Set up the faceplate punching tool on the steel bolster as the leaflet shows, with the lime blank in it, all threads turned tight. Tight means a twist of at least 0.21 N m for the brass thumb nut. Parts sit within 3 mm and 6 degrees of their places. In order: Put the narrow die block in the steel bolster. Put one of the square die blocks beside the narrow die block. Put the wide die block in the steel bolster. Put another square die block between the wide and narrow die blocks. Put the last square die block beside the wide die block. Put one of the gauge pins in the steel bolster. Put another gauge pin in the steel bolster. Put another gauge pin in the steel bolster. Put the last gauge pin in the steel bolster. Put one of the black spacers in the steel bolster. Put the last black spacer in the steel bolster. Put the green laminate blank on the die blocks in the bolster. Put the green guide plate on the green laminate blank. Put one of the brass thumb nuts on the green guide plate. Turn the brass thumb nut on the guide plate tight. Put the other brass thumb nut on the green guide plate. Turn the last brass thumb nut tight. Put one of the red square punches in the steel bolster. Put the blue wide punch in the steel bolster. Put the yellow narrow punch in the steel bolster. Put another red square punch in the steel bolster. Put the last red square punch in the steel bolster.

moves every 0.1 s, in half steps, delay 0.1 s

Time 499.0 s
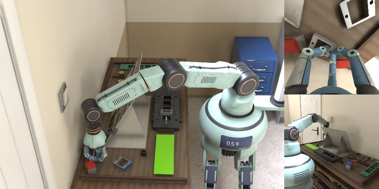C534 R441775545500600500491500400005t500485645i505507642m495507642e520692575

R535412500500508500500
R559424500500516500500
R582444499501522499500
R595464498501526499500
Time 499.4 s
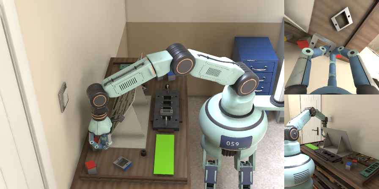C534 R450758545499600499482499402005t500485645i505507642m495507642e527676576

R600480497501528499500
R603488500501528499500
R603494503500530500500
R601496511499532499500
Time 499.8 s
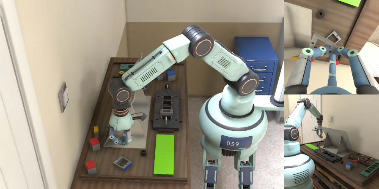C534 R472754545499600500462500407005t500485645i505507642m495507642e543657576

R599498526500536497500
R592498541500540497500
R579500559500544497500
R567500575501546499500
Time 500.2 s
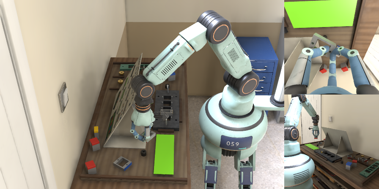C534 R490754550499600499441499419005t500485645i505507642m495507642e559645580

R549500589501544499500
R534498596501544499500
R524500601500542497500
R518500601501540499500
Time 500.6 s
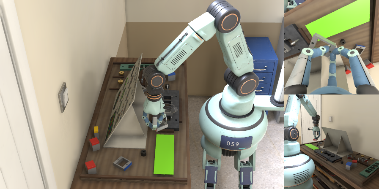C534 R503754571499600499415499447005t500485645i505507642m495507642e568638588

R517500603501540499500
R517500603501542499500
R515502601501540499500
R515508598501538499500
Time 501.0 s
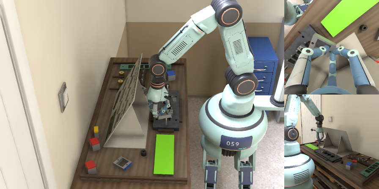C534 R507754593500600499403499476005t500485645i505507642m495507642e572635596

R513514586503534500500
R510520572503530500500
R508528553503522500500
R506534541501516499500
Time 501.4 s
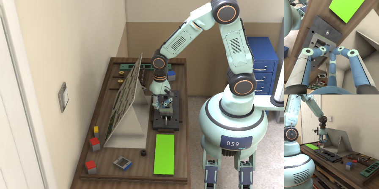C534 R510758611499600499400499500005t500485645i505507642m495507642e572634601

R504540528501510499500
R502544518501506499500
R500538508500504500500
R500528503
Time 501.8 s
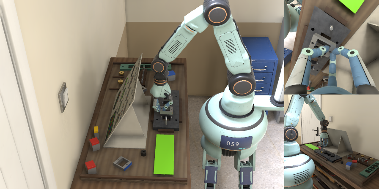C534 R511766616500600500400500507005t500485645i505507642m495507642e565636604

R500516500
hold
hold
hold
R503508500503500497500
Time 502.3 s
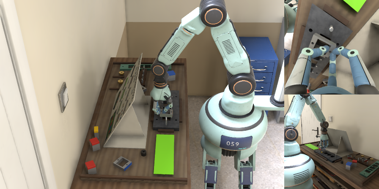C534 R511770616500600500400500508005t500485645i505507642m495507642e561638604

R503516500504498493500
R500520500
R497520500
R500518500
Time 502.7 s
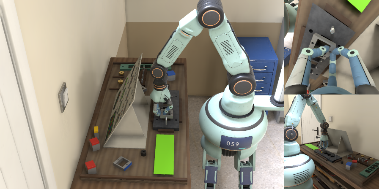C534 R511772616503600501400503507005t500485645i505507642m495507642e558639604

R501516499
R500510500
hold
hold
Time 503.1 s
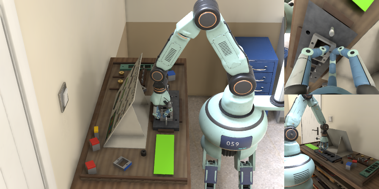C534 R511776616503600501400503507005t500485645i505507642m495507642e555641604

Rt500515492i487490490m514490490
Rt500499500i499500500m501500500
Rt500498500i502501500m498501500
Rt500498500
hold
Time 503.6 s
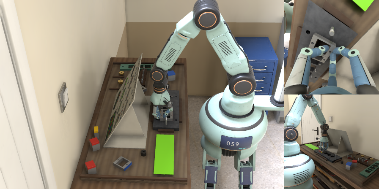C534 R511776616503600501400503507010t500483645i507508642m493508643e555641604

hold
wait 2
R500480500
R501458499
R501434490500502500500
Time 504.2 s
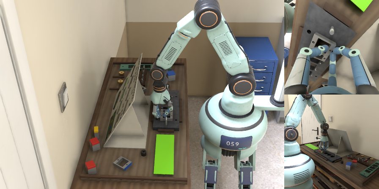C534 R511773616503600501400503507011t500482645i508508642m492508642e556640604

R499422477500506500500t500496500i508503502m492503502
R498434446500514500500t500494501i511503503m489504503
R495456414500520500500i511503504m489503504
R494476397499522501500t500497501i507502503m493502503
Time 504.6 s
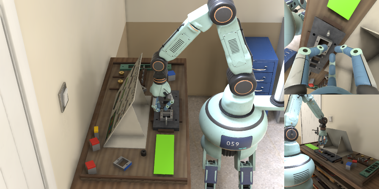C534 R511759608503600501401503514023t500478646i515510644m485511644e569635601

R496490393499524501500i504501502m496501502
R496498393499526501500
R494502394499524501500
R488504391499524501500t500499500m499500500
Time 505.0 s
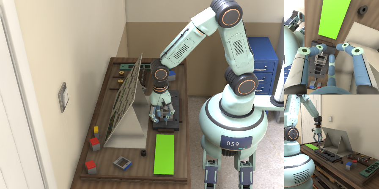C534 R509757585502600502405501532031t500476646i520512647m480512647e572635594

R482506396497524500500
R468512399496524502500
R451516409497522503500
R433522422499520501500
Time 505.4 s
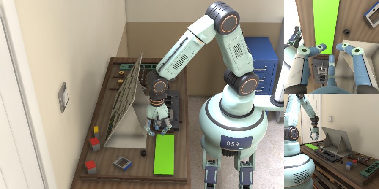C534 R504758563501600501412500548032t500475646i520512647m479512647e567639586

R418528438497516500500
R408534459497512500500
R403534473499508501500
R400534481497506503500
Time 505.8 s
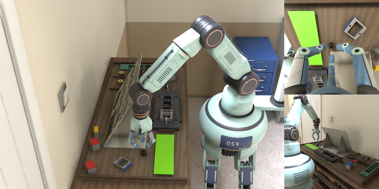C534 R489763552501600501418501557032t500475646i520512647m479512647e553649578

R400534484497506503500
R413534488499504501500
R432534491500504503500
R456530495
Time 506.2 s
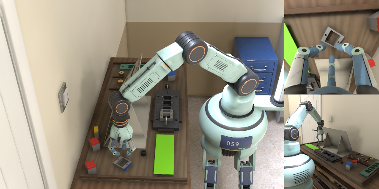C534 R467771548501600500421501561032t500475646i520512647m479512647e538663575

R476524497
R490514499
hold
R500502500
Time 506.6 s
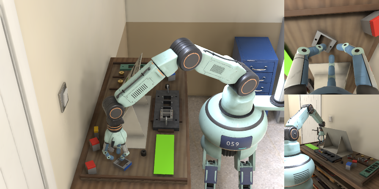C534 R462775547500600500421500561032t500475646i520512647m479512647e533670574

hold
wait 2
R499512501499500499500
R499524501
R499526501
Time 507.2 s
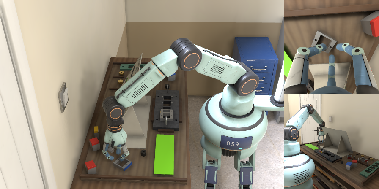C534 R462776547500600500421500561032t500475646i520512647m479512647e532670574

R500522500
R500514500
hold
hold
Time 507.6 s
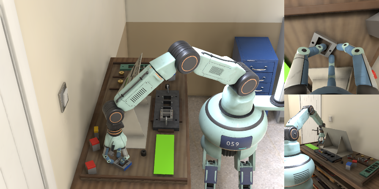C534 R462781547500600500421500561032t500475646i520512647m479512647e531673574

Rt500505500i495497500m505497500
Rt500511500i490494500m511494500
Rt500511500
Rt500503499i495497498m505497498
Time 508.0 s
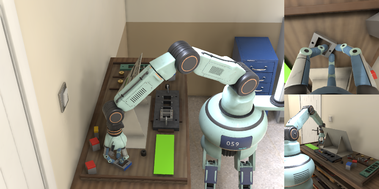C534 R462781547500600500421500561019t500482647i515509647m485509647e531673574

Rt500512493i484490489m515490489
Rt500523486i473483478m526483478
Rt500529480i470481473m529481473
Ri477482479m523482479
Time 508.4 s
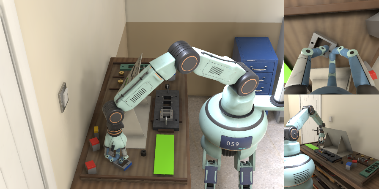C534 R462781547500600500421500561005t500484646i505506642m494506642e531673574

Rt500529481i474482475m526482475
Rt500528482
hold
R500496500
R507482501
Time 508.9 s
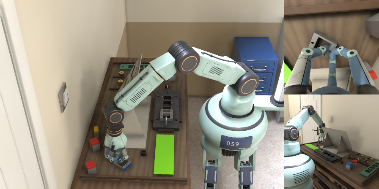C534 R462781547500600500421500561005t500485645i505507642m495506642e531673574

R520466505
R549460512500498500500
R579460521500496500500
R594460524500494500500
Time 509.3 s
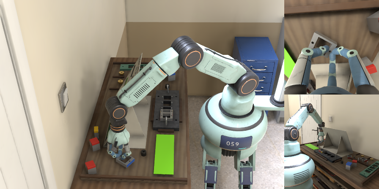C534 R465776548500600500421500561005t500485645i505507642m495507642e536666575

R600462527501494499500
R598464533501494499500
R594464540500492497500
R589468554500490497500
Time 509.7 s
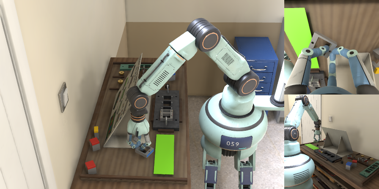C534 R488767554499600500418499557005t500485645i505507642m495507642e551650579

R578472569501488499500
R564476584501486499500
R549482594500484497500
R531488605501484499500
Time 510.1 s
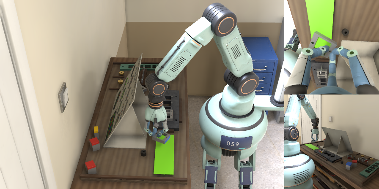C534 R505761569499600500413500550005t500485645i505507642m495506642e566639587

R519494610501484499500
R512498611501482499500
R505498610501482499500
R503500612503482500500
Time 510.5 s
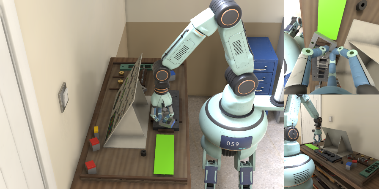C534 R510760589500600499408500540005t500485645i505507642m495506642e572635596

R503500615503482500500
R505500613503482500500
R503500612501482499500
R503500612501482499500
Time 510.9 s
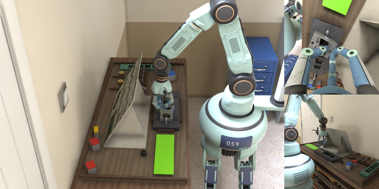C534 R512760616499600499403500525005t500485645i505507642m495506642e571634603

R503500609503482500500
R504508596503486500500
R503518579503488500500
R500530559503490500500
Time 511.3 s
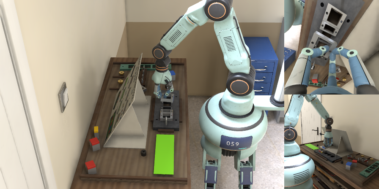C534 R513761638499600499401500513005t500485645i505507642m495506642e567635612

R499538540501494499500
R499536521
R500530508
R501518501
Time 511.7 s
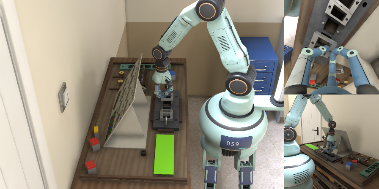C534 R513768647500600499400500508005t500485645i505507642m495506642e560638618

hold
hold
hold
R499506501501496496500
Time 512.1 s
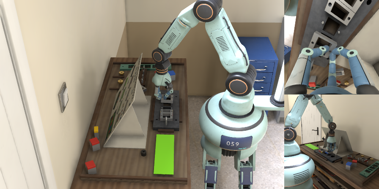C534 R513770647500600500400500508005t500485645i505507642m495506642e559639619

R499514501501494493500
R497518500
R499518499
R500518500
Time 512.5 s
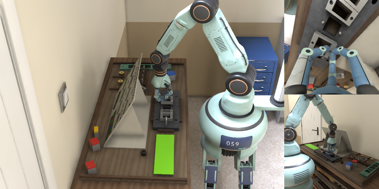C534 R513774647503600500400503506005t500485645i505507642m495506642e556641620

R500516500
hold
hold
hold
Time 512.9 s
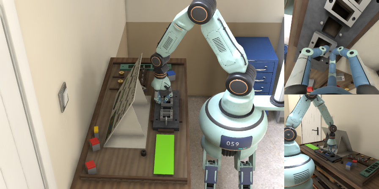C534 R513776647503600500400503506005t500485645i505507642m495506642e553642621

R501502501t500522488i480485483m521485483
Rt500508496i492494495m508495495
Rt500499500i501500500m499500500
Rt500497500i502501500m498501500
hold
R500500500
hold
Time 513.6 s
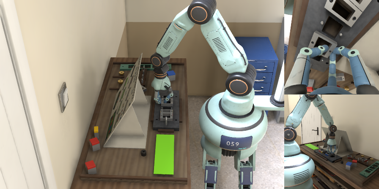C534 R513776648503600500400503506011t500481645i507508643m492508643e553642621

hold
R500480500
R500458500t500496500i507503501m494503501
R501442499t500494500i511504502m490504502
R501436499t500496501i511504503m490504503
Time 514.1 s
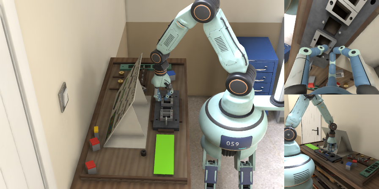C534 R513770647503600500400503506016t500479645i510509643m490509643e556640619

R500448500t500498501i508502502m492502502
R499464501i505501502m495501502
R499482501
R500494500
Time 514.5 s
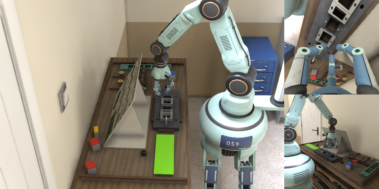C534 R513760647503600500400503506031t500476646i520512646m480512646e564636616

hold
Rm499500500
hold
hold
hold
R500502500
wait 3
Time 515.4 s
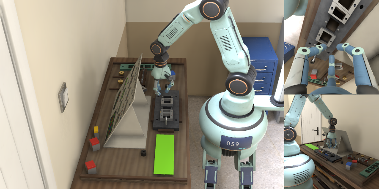C534 R513760647503600500400503506032t500476646i521512646m479512647e564636616

B497501500
B488504500
B476507500
B465510500
B454512500
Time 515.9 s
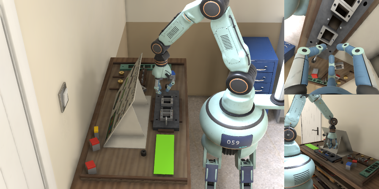C534 R515760651503600501400503506032t500476646i521512646m479512647e566636621

B446515500
B442516500
B440517500
B440517500
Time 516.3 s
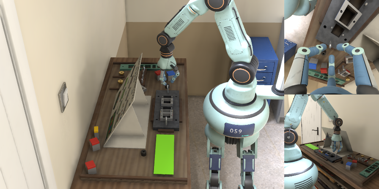C534 R523760674503600500400503506032t500476646i521512646m479512647e574636643

B443516500
B449514500
B456512500
B466509500
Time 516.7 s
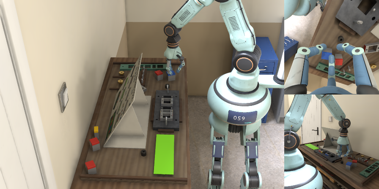C534 R531760696503600500400503506032t500476646i521512646m479512647e583636667

B478506500
B490503500
hold
hold
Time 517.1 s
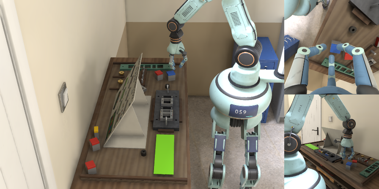C534 R536760710503600500400503506032t500476646i521512646m479512647e587636678

R499500499
hold
hold
hold
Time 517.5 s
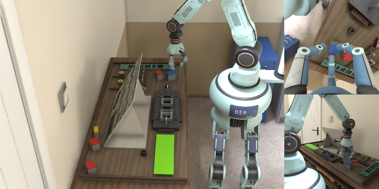C534 R535760708503600500400503506032t500476646i521512646m479512647e587636677

hold
R497484500500502500500
R489470503500510500500
R466478510500528500500
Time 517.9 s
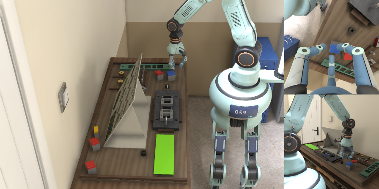C534 R535759709503600500400503506032t500476646i521512646m479512647e587636677

R441498517501548501500
R423512522501564501500
R413520523501574501500
R409522525501576501500
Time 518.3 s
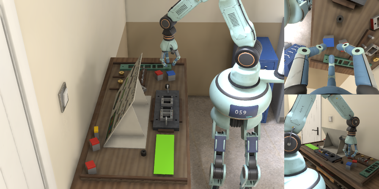C534 R526757711503600500405502532032t500476646i521512646m479512647e581639680

R410522524502576504500
R410522526502576504500
R412520525500574503500
R409520525500576503500
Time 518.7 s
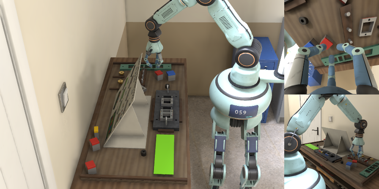C534 R504762717502600500443501582032t500476646i521512646m479512647e566649686

R412522525503576503500
R417522522503570503500
R424522520502564504500
R441530517500550503500
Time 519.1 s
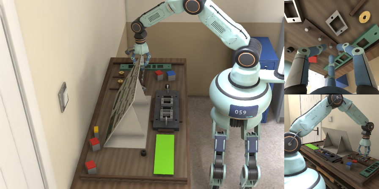C534 R487766722502600500489500599032t500476646i521512646m479512647e554662691

R461536513500534503500
R479534505500518503500
R493526502
R499516501501502501500
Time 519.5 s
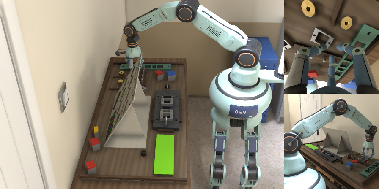C534 R476773725501600500523500597032t500476646i521512646m479512647e547672694

hold
hold
hold
hold
R495510493
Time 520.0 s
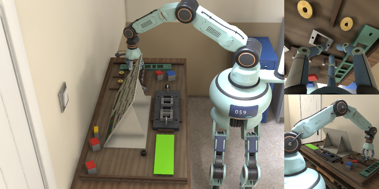C534 R476775726500600501524499597032t500476646i521512646m479512647e546673694

R492520488499500501500
R495524490
R498522496
R500514500
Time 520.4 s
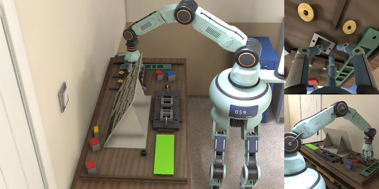C534 R475779724500600500524500597032t500476646i521512646m479512647e545675694

R500506500
hold
Rt500505500i495497500m505497500
Rt500511500i490494500m510494500
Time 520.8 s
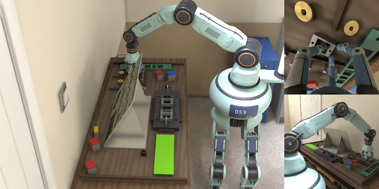C534 R475781724500600500524500597032t500476646i521512646m479512647e545676694

Rt500511500i490494500m510494500
Rt500504499i495497498m506497498
Rt500512493i485490490m516491490
Rt500523485i474483478m526483478
